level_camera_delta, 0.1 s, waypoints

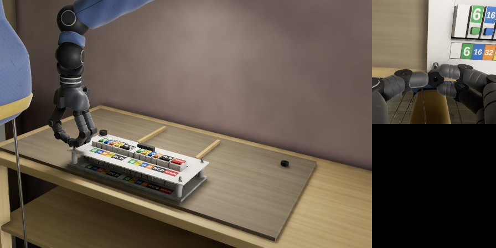R -302 510 1191, 0 100 0, 89 0 -45, 13, tips 0 -19 158, 15 16 160, -15 16 159. Base. Camera 598, 3 33 94, 100 -8 0

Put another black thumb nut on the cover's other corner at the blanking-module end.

R504500508500500500487t500507497i500495498m500495498 B500500501
